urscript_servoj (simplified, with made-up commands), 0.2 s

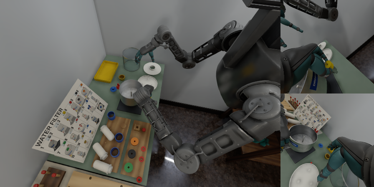R joints 21 13 -11 123 22 -102 3, 508 -171 1033, 0 0 -100, 94 35 0, 96, tips 15 -12 123, 21 106 124, 4 106 125, -13 107 122. L joints 37 31 -52 99 83 -72 -55, 439 22 900, -3 -13 -99, 18 97 -13, 13, tips 16 -28 124, 15 -69 125, 6 -44 64, -10 -42 57. Torso joints 393. Base. Camera 434 517 1638, 8 -56 -82, -98 -19 3
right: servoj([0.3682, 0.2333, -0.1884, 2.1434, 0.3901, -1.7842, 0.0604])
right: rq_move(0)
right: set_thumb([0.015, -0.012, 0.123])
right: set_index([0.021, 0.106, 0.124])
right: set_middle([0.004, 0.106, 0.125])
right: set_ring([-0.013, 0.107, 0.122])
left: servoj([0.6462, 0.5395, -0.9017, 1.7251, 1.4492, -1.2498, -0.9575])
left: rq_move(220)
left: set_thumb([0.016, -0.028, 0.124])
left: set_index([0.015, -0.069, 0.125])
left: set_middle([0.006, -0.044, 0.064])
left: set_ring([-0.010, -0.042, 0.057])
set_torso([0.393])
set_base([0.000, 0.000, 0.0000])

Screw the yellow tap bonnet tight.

right: servoj([0.3673, 0.2335, -0.1870, 2.1444, 0.3916, -1.7852, 0.0603])
left: servoj([0.7923, 0.4008, -0.9749, 1.4780, 1.6199, -1.5465, -1.3817])
left: rq_move(255)
left: set_thumb([0.016, -0.037, 0.122])
left: set_index([0.016, -0.060, 0.123])
left: set_middle([0.006, -0.045, 0.063])
left: set_ring([-0.010, -0.043, 0.056])
